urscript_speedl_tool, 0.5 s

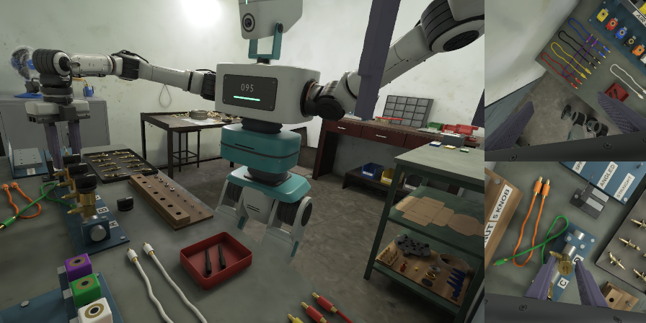R -469 260 658, 0 100 0, 45 0 90, 40. L 207 20 278, 0 100 0, -100 0 0, 128. Base. Camera 1195, 2 32 95, 100 -8 0

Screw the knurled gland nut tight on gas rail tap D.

speedl(in_tool([0.000, -0.001, 0.001, 0.01, 0.00, -2.23]), a=5) # right
rq_move(175) # right
speedl(in_tool([0.000, 0.000, 0.000, 0.00, 0.00, 0.00]), a=5) # left
rq_move(0) # left
set_base([0.000, 0.000, 0.000])
